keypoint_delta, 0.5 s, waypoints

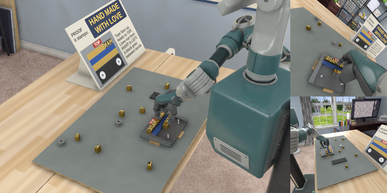R 66 810 1002, -4 100 1, -82 -4 57, 15, tips 15 26 125, 15 68 125, 7 44 71, -10 41 65, -21 39 59. Camera 885, 0 58 82, 100 0 0

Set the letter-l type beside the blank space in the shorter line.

R463496393490499482524500518t500499500i500501500m499500503r500500501l500500500
